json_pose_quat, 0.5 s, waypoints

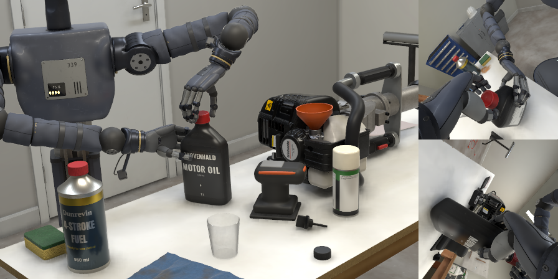R 411 322 138, 62 76 -17, -77 63 1, 56, tips 16 15 125, 21 87 128, 4 84 126, -12 85 122, -27 88 109. L 428 344 246, 0 0 -100, -30 95 0, 53, tips 16 -13 124, 21 -81 125, 4 -81 125, -12 -80 121, -28 -83 109. Camera 2167 42 740, -94 17 -30, 20 98 -5
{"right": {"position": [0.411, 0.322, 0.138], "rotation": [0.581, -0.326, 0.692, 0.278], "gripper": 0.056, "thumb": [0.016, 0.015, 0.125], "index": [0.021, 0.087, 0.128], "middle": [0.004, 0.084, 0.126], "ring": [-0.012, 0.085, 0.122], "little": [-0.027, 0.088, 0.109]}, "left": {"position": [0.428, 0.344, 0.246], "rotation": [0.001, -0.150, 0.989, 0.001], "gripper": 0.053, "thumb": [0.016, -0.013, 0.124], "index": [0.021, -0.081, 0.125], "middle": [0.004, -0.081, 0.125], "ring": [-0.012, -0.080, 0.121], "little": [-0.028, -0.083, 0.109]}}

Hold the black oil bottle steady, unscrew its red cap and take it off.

{"right": {"position": [0.412, 0.321, 0.137], "rotation": [0.580, -0.326, 0.693, 0.278], "gripper": 0.041, "thumb": [0.015, 0.039, 0.120], "index": [0.021, 0.084, 0.128], "middle": [0.005, 0.066, 0.122], "ring": [-0.012, 0.082, 0.121], "little": [-0.027, 0.089, 0.109]}, "left": {"position": [0.428, 0.343, 0.246], "rotation": [0.001, -0.151, 0.989, 0.002], "gripper": 0.036, "thumb": [0.015, -0.021, 0.125], "index": [0.021, -0.072, 0.125], "middle": [0.004, -0.071, 0.125], "ring": [-0.012, -0.073, 0.121], "little": [-0.027, -0.075, 0.109]}}
